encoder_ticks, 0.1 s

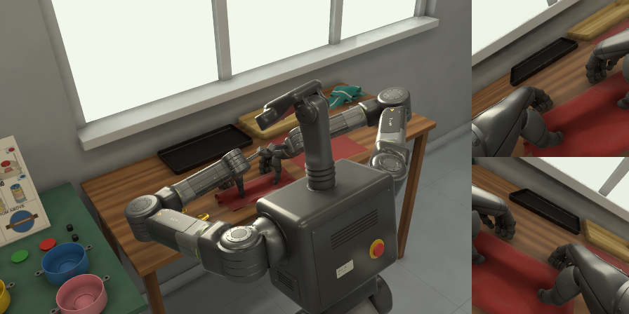R joints 117 57 -113 127 -131 60 -88, 503 -176 18, 5 19 -98, 100 -7 3, 60, tips 15 10 125, 21 84 126, 4 84 126, -13 84 121, -28 87 109. L joints 91 20 -84 111 43 -82 89, 514 -44 18, 2 -20 -98, -100 7 -3, 59, tips 15 -10 125, 21 -84 126, 4 -84 125, -12 -84 122, -27 -83 111. Torso joints 148. Base. Camera -510 584 937, 71 -44 -55, -56 -83 -6
3380,2696,759,3497,563,2728,1048,60,15,10,125,21,84,126,4,84,126,-13,84,121,-28,87,109,3089,2281,1097,3307,2536,1110,3062,59,15,-10,125,21,-84,126,4,-84,125,-12,-84,122,-27,-83,111,148,0,0,2048

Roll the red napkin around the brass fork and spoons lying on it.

3379,2696,759,3498,562,2728,1048,59,15,9,124,21,84,126,4,84,125,-13,81,121,-28,83,109,3089,2281,1098,3307,2536,1110,3062,60,15,-10,125,21,-85,126,4,-84,125,-12,-81,122,-28,-85,109,148,0,0,2048
